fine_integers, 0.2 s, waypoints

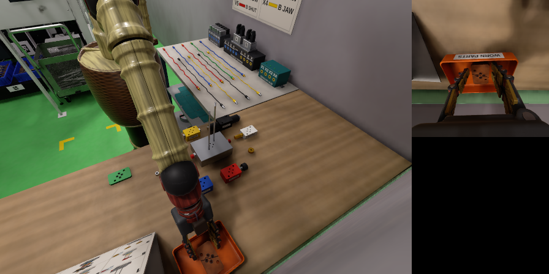R 843 -234 35, 34 -7 -94, 21 98 0, 59. Base. Camera 937 -314 650, -48 46 -74, 69 72 0
84262,-23385,3454,2887,27739,-528,5891,0,0,0

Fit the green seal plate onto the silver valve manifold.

84237,-23348,5005,2885,27738,-531,5894,1,2,0
